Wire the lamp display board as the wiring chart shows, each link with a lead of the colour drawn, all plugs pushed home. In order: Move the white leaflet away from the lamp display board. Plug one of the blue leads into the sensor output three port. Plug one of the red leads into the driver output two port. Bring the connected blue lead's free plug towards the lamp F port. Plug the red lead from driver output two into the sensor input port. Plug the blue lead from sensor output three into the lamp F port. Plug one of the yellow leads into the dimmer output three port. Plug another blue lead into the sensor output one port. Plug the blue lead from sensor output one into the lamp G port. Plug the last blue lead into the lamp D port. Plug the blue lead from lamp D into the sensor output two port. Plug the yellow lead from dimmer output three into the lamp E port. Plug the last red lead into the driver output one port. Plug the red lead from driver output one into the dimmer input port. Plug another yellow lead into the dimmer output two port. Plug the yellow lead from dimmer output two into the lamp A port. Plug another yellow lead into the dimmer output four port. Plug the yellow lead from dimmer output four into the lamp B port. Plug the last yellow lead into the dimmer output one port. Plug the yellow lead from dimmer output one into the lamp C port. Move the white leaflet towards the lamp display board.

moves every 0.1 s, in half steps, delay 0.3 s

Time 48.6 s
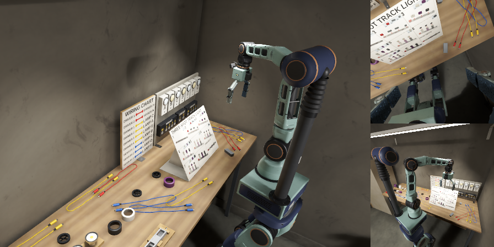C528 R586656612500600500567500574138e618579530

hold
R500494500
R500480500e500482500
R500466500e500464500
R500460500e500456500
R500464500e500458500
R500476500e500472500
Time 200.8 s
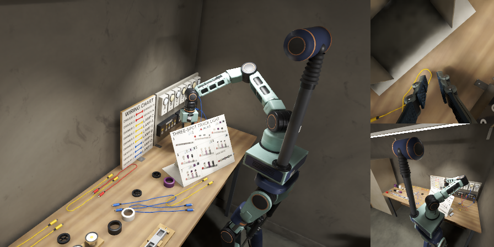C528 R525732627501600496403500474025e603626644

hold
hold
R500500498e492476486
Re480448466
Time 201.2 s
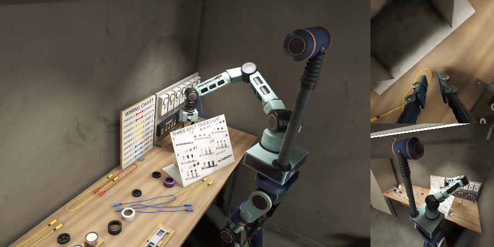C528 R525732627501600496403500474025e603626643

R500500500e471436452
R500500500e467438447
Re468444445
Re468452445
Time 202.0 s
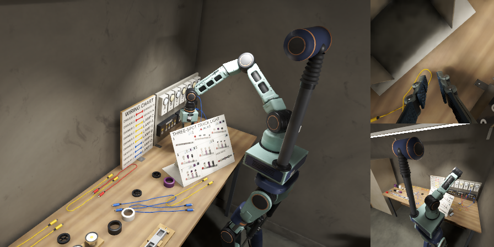C528 R525732627501600496403500474025e594609628

Re469480447
Re471484450
Re477490461
hold
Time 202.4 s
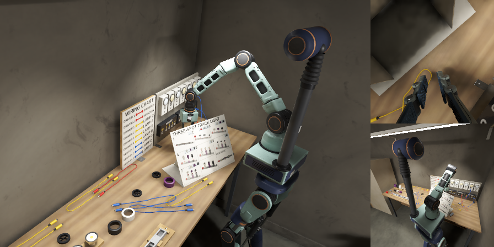C528 R525732627501600496403499474025e586601614

hold
R503498505500512500500
R507498507500524500500
R512496512500534500500
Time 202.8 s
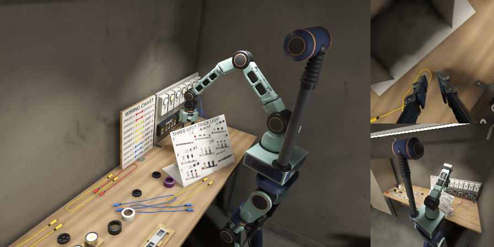C528 R525732627501600496403499474025e583600609

R513494515500542498500
R515492515500548498500
R515494515500550498500
R517494517500550500500
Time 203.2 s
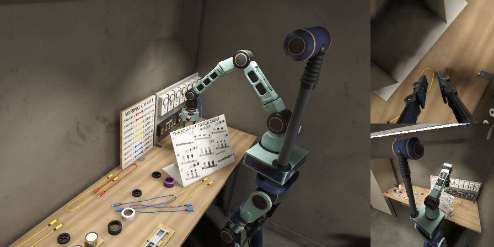C528 R527731629500600496400500498025e584599609

R517492517500550500500e501488484
R515492517500552498500e497490483
R513494517500550498500
R517494519502552498500
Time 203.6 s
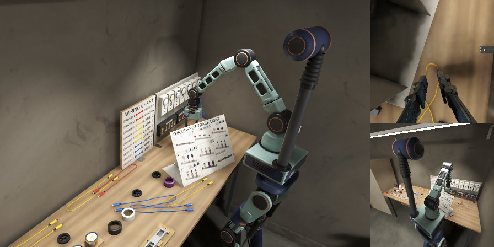C528 R531730633498600496407500536025e585596606

R517492517502550498500
R515492515500552498500
R515494517500552498500
R515494517500550500500
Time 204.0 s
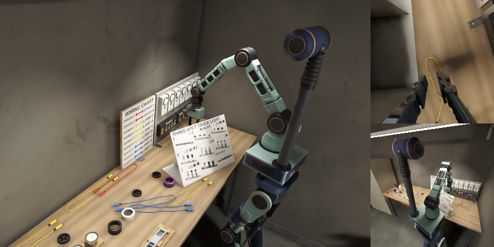C528 R534728637498600498427500568025e585594604

R515492517500550500500
R517492517500550498500
R517494517500550498500
R517494517500552500500
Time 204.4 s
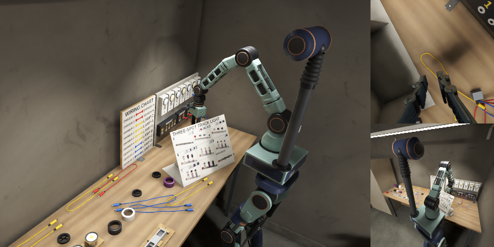C528 R538727640497600498459500591025e585593602

R517492517502552500500
R515492517500550500500
R513494517500550500500
R517494519500552500500
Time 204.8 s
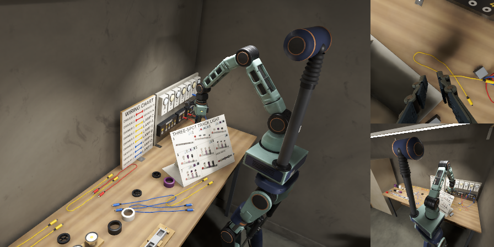C528 R541725644497600500497500600025e586592600

R517492517500552500500
R515492515500550500500e491500484
R515494517500550498500e489500484
R515494517500550498500
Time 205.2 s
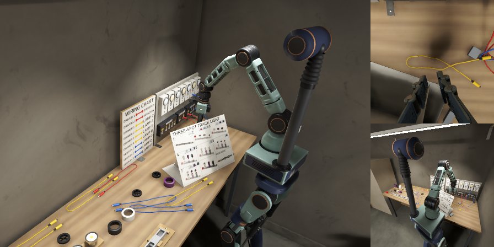C528 R545723648497600501535501594025e585591598

R517492519502552500500
R515492517502550500500
R515492515502550500500
R515494517502552498500
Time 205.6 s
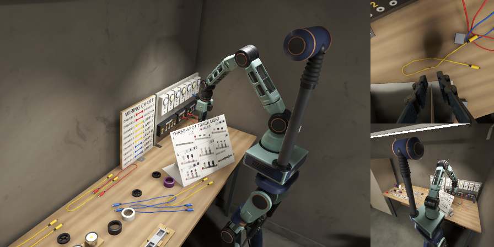C528 R548722651497600502564500577025e584592596

R517494517504552499500
R515494517504550499500
R517494517504550499500
R517492519506550499500
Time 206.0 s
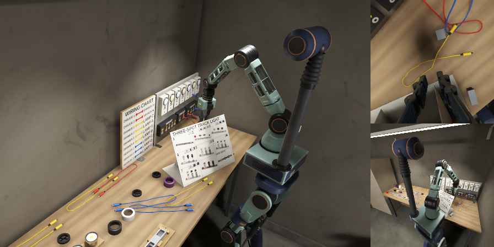C528 R551720655499600504589499546025e583592594

R517492517506550499500
R515494515506550499500
R515494517506550499500
R515494517506550499500e475516481
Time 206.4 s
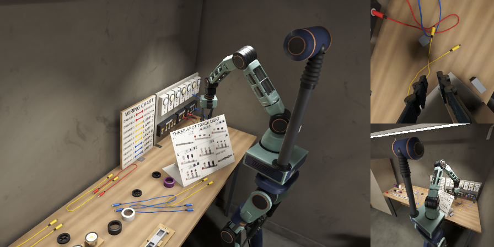C528 R555719659502600509600498505025e580592590

R517492517505552497500e473520483
R515492517505550497500
R517494519506550499500
R515494515506544499500
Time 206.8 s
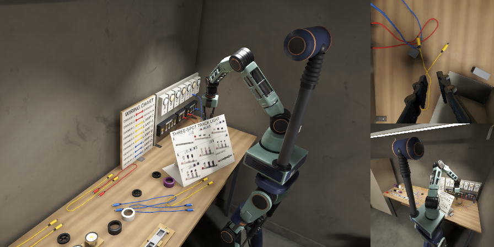C528 R559717663506599511594498467025e575595587

R512496512504538499500
R508496510502530498500
R507498507502520498500
R504498503502510500500
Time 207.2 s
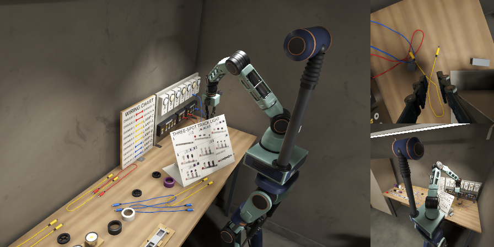C528 R562716666511599512577499437025e571599586

hold
hold
hold
R500480500495502503500
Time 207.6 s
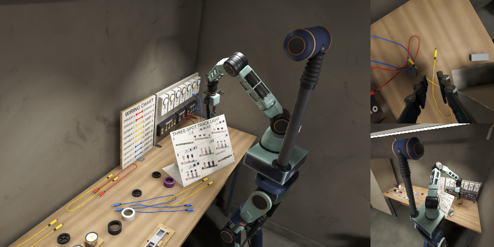C528 R563715667512599512571500429025e570600586

R500454500492506509500
R500432500490510512500
R498422500490512510500
R498410502493512505500
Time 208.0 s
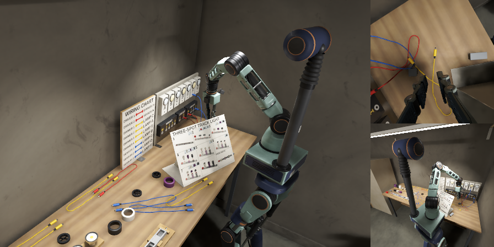C528 R563712667510599510570500429025e571599586

R500406500498514500500e520478479
R500412500505512493500
R500428500509510487500
R500446502507508487500
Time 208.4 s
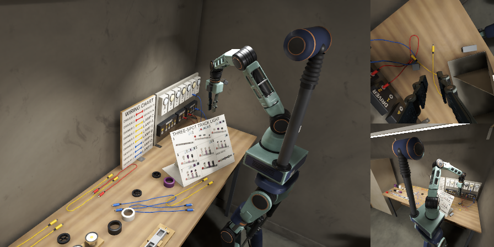C528 R563694667505600504563500423025e579592586

R502462502506506491500
R502480500
hold
R498500502500500498500
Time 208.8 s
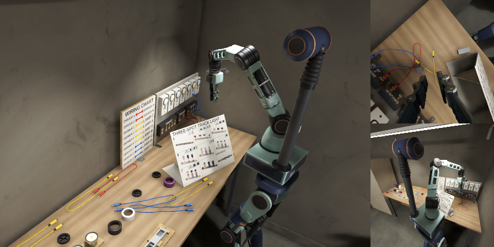C528 R563679667512599508558500418025e580589580

R498502502
hold
hold
hold
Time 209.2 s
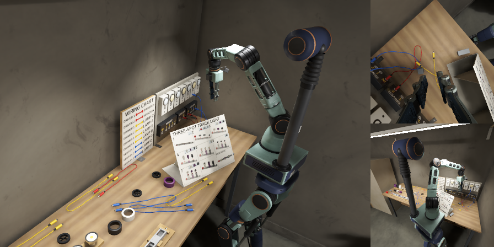C528 R563678667514599510557500418025e580589579

R500500500
B500505500
B500512500
B500519500
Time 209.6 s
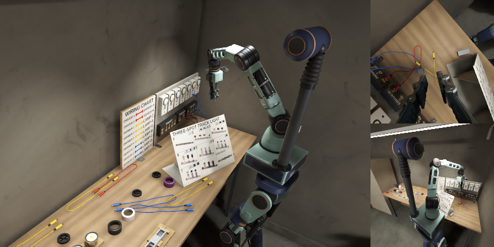C528 R563678667514599510557500418025e580589579

B501525500
B501529500
B501532501
B500533501
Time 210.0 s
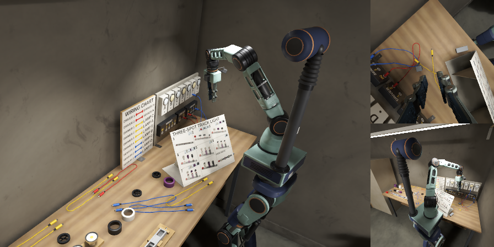C528 R558678662514599509557500418025e575589573

B500531500
B501527500
B501523500
B500516500
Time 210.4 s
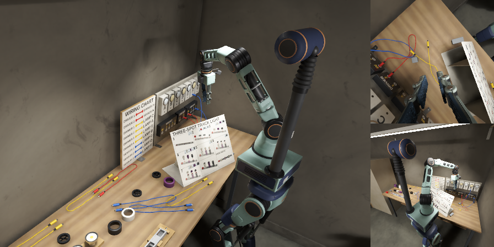C528 R549678652514599510557500418025e568589565

B500508500
hold
hold
hold
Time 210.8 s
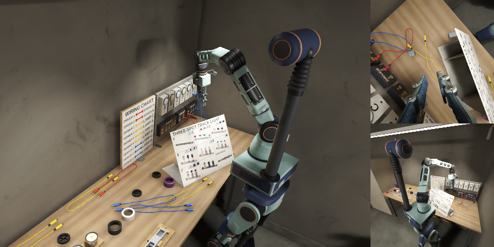C528 R543678646514598510557500418025e561589558

hold
hold
R510522510503502496500
R521548518506504491500
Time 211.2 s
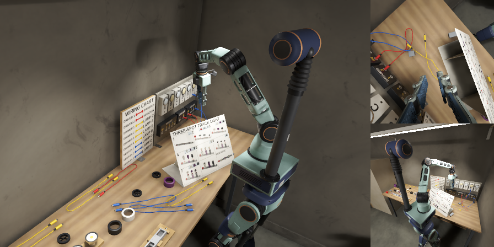C528 R543678646514599510557500418025e560589558

R529572528509506485500
R536582533511506484500
R543594539514508480500
R547602542514510478500
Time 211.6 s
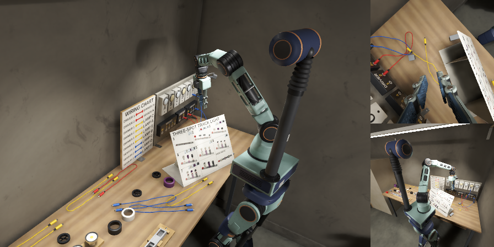C528 R546685649519598512555499417025e558592559

R545606541514508478500
R545604543514508480500
R545602541514508480500
R545600541512508480500
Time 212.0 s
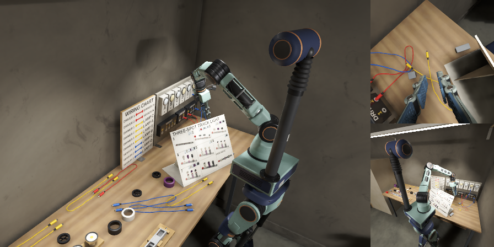C528 R555706657534592518550499413025e546604563

R540590536512506482500
R537578531511506484500
R526560523509504487500
R517540516506502491500e488556508
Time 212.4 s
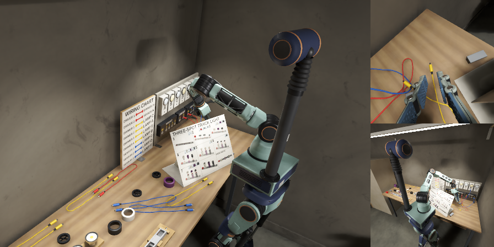C528 R565728666549584523544499410025e536625571

R509522508e493534503
hold
hold
hold
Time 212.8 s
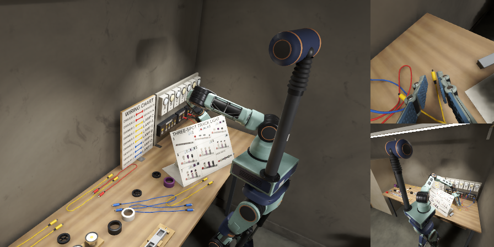C528 R571740670558578526541500409025e532643575

R500500500
R502504500
R509522504
R517540507
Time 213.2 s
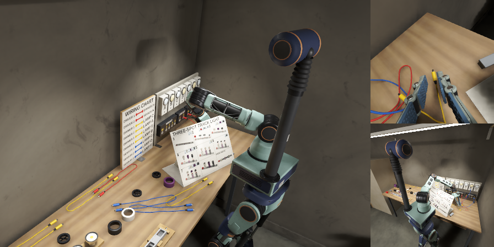C528 R570740671557578526541500409025e532643575

R519552510500502500500
R517552509
R513544507
R508534501
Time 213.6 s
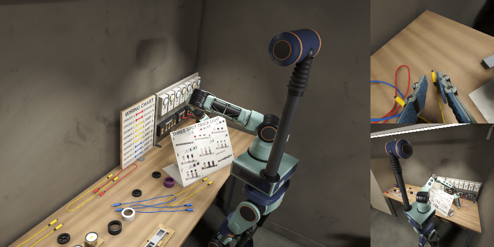C528 R573745672557578526541500409025e532646577

R502522500
R500514500
R500510500
R500510500500500500490
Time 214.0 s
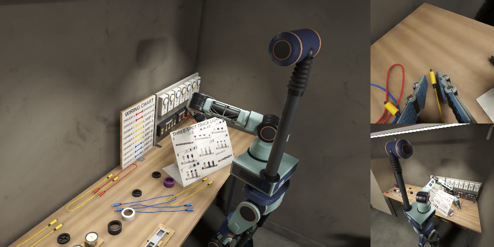C528 R575754673558578526541500409025e533652580

R500510500500500500490
R502510500498500502490
R502510500498500502485
hold
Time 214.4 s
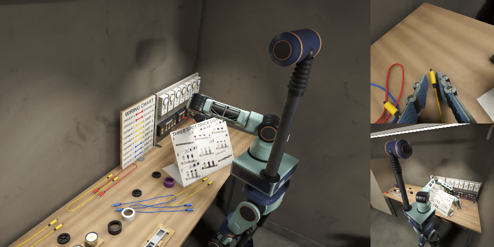C528 R575754673558577526541501409015e532654580

hold
hold
hold
hold
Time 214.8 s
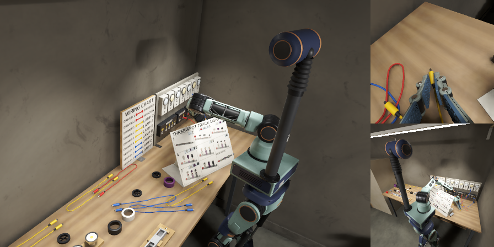C528 R575755673557578526541500409011e533653581

hold
R501498496
R503488496498498500500
R502476500498494500500
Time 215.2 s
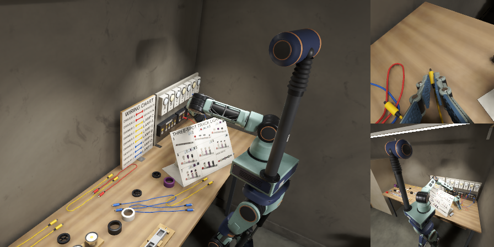C528 R575755673557578526541500409010e533653581

R502468502498492502500
R503464505498490502500
R505460505498486502500
R505454505498482502500
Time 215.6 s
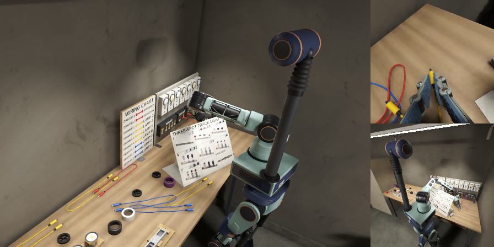C528 R575751673557578527544499410010e533651580

R507452505495478503500
R507446507495474503500
R508440510495472503500
R508434510495468505500
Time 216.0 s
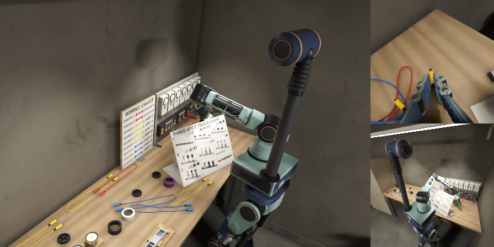C528 R576742674552580532554499416010e534640578

R510430510493464505500
R512422510493460505500
R512416512495456505500
R512416512497454506500
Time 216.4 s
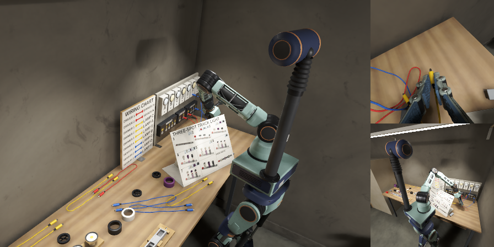C528 R579727676539583540574498433010e543617578

R513418515497452506500
R513420515497450506500
R513420515501450504500
R513416515503450505500
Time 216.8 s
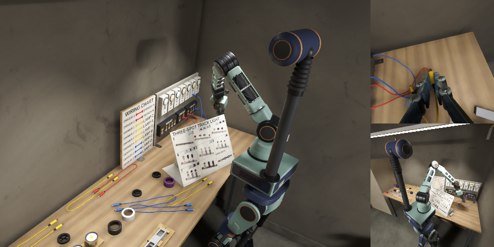C528 R581711678523585548591499459010e558599577

R513414515505452505500
R513412515507452505500e620458478
R512414512509452506500e593470473
R512410512511452506500e577478472
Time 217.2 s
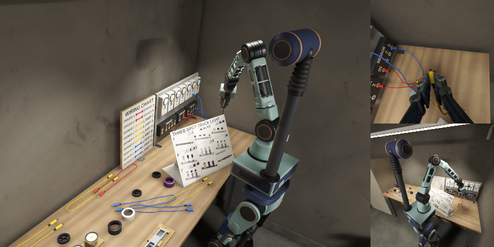C528 R585691682499584554600502499010e593578575

R512406514511454506500e560486473
R512404514513454507500e543492478
R510404512513456507500
R510404512513460507500
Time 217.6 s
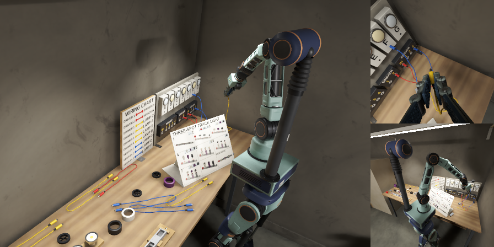C528 R587674684479580556596504529010e607573571

R512404512513464507500
R512404512511466504500
R510406510509468504500
R508408510507472505500
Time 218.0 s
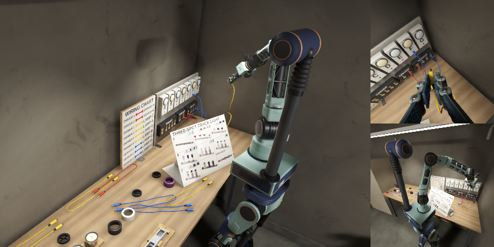C528 R590650687457573553580504560010e615572566

R510406510507476505500
R511414508506478503500
R507420507506482503500
R507428507504486503500
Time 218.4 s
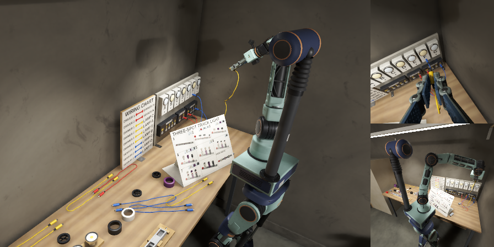C528 R592631689445569547567502574010e617573569

R505432505502488502500
R503440505502490502500
R503448505502492502500
R504454503
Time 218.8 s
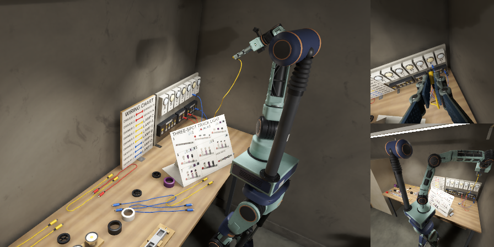C528 R594614690439567542557500582011e618574574

R504458503502496500500
R502466502500496500500
R501474504500496502500
R502480502
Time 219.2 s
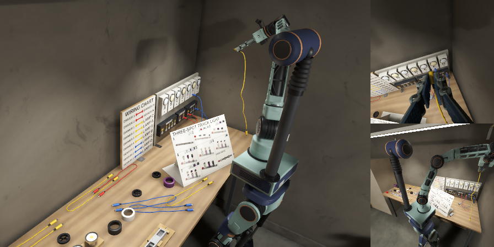C528 R594603690436566539552500585011e620576579

R502484500
R500490500500498500500
hold
hold
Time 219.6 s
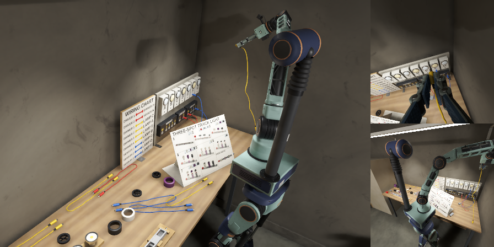C528 R595598691435566538551500586011e621578583

hold
R500500500502500500500
R500500500
hold
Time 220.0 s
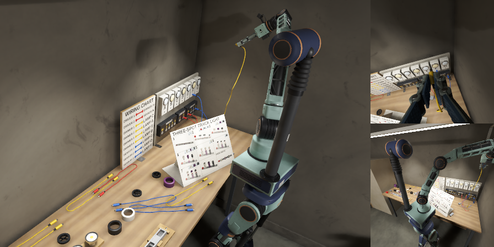C528 R595597691435566537550500587011e621578584

hold
hold
hold
hold
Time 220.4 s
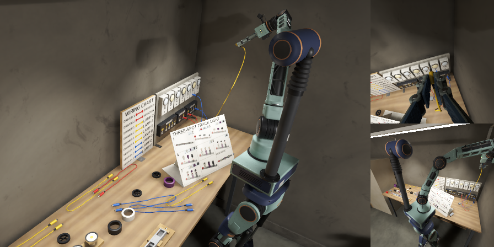C528 R595597691434565538550500587011e621578583

hold
hold
hold
hold
